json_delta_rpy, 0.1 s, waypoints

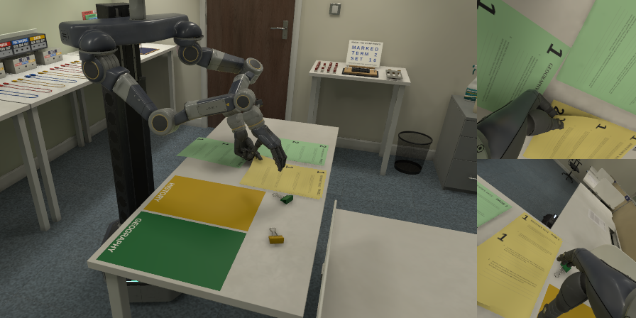R 626 79 867, -13 -5 -99, 92 37 -14, 96, tips 15 -12 123, 21 106 124, 4 106 125, -12 107 122, -28 104 102. L 498 202 786, 92 -2 -39, 39 0 92, 0, tips 15 -42 126, 16 -54 126, 6 -45 63, -10 -43 56, -22 -42 50. Base. Camera 1348 -913 1490, -58 68 -45, 75 66 3

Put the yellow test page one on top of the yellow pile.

{"right": {"position": {"x": -0.2, "y": 0.7, "z": -0.2}, "rotation": {"roll": -0.1, "pitch": 0.1, "yaw": 0.2}, "grip": 0.99, "thumb": {"thumb_x": 0.0, "thumb_y": 0.0, "thumb_z": 0.1}, "index": {"index_x": 0.0, "index_y": -0.2, "index_z": 0.4}, "middle": {"middle_x": 0.0, "middle_y": -0.2, "middle_z": 0.0}, "little": {"little_x": 0.0, "little_y": 0.0, "little_z": 0.1}}, "left": {"position": {"x": -1.2, "y": 2.1, "z": 0.1}, "rotation": {"roll": 0.0, "pitch": 0.1, "yaw": -4.5}, "thumb": {"thumb_x": 1.0, "thumb_y": -14.9, "thumb_z": -4.0}, "index": {"index_x": 1.8, "index_y": 11.7, "index_z": -3.7}, "middle": {"middle_x": 0.0, "middle_y": 0.1, "middle_z": -0.4}, "ring": {"ring_x": 0.4, "ring_y": 1.5, "ring_z": 1.2}, "little": {"little_x": 0.6, "little_y": 0.4, "little_z": 0.3}}, "base": {"forward": 0.7, "left": -0.4, "turn_left": 0.0}}
